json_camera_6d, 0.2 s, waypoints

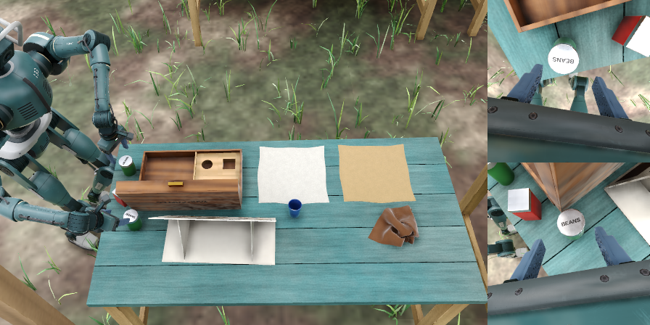R -459 197 1618, 32 4 95, 89 34 -31, 74. L -501 -36 1793, 5 58 82, -46 74 -49, 74. Base. Camera 1558, -4 -58 -82
{"right": {"position": [-0.459, 0.197, 1.618], "rotation": [0.333, -0.940, -0.076, 0.888, 0.340, -0.309], "gripper": 0.074}, "left": {"position": [-0.501, -0.036, 1.793], "rotation": [0.886, 0.351, -0.303, -0.461, 0.737, -0.494], "gripper": 0.074}, "base": [0.000, 0.000, 0.000]}

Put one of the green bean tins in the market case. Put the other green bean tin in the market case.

{"right": {"position": [-0.441, 0.202, 1.664], "rotation": [0.302, -0.945, -0.129, 0.904, 0.327, -0.276], "gripper": 0.074}, "left": {"position": [-0.491, -0.019, 1.828], "rotation": [0.882, 0.360, -0.305, -0.470, 0.732, -0.493], "gripper": 0.074}, "base": [0.000, 0.000, 0.000]}
